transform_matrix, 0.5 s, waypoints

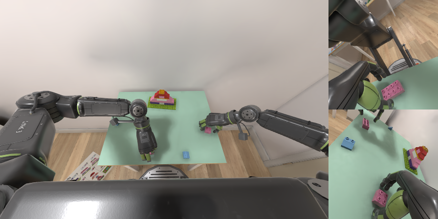R 352 -258 771, -1 -1 -100, 33 95 -1, 54, tips 15 12 124, 24 82 126, 6 81 125, -10 40 66, -21 39 59. L 237 83 805, -1 0 -100, 97 24 -1, 54, tips 15 -12 124, 24 -81 125, 6 -81 125, -10 -40 66, -22 -39 59. Base. Head -1 55. Camera 94 -3 1347, 57 -1 -82, -2 -100 0
right matrix: -0.945 0.326 -0.006 0.352 0.326 0.945 -0.010 -0.258 0.003 -0.012 -1.000 0.771; gripper: 0.054; thumb: 0.015 0.012 0.124; index: 0.024 0.082 0.126; middle: 0.006 0.081 0.125; ring: -0.010 0.040 0.066; little: -0.021 0.039 0.059
left matrix: -0.238 0.971 -0.006 0.237 0.971 0.238 -0.002 0.083 0.000 -0.007 -1.000 0.805; gripper: 0.054; thumb: 0.015 -0.012 0.124; index: 0.024 -0.081 0.125; middle: 0.006 -0.081 0.125; ring: -0.010 -0.040 0.066; little: -0.022 -0.039 0.059
base: 0.000 0.000 0.000
head: -0.016 0.960

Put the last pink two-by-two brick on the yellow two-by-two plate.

right matrix: -0.945 0.326 -0.005 0.352 0.326 0.945 -0.012 -0.258 0.001 -0.012 -1.000 0.770; gripper: 0.044; thumb: 0.015 0.017 0.124; index: 0.024 0.076 0.126; middle: 0.006 0.076 0.125; ring: -0.011 0.040 0.066; little: -0.021 0.039 0.060
left matrix: -0.238 0.971 -0.006 0.237 0.971 0.238 -0.001 0.084 0.000 -0.006 -1.000 0.805; index: 0.024 -0.082 0.125; little: -0.021 -0.039 0.058
head: -0.019 0.958
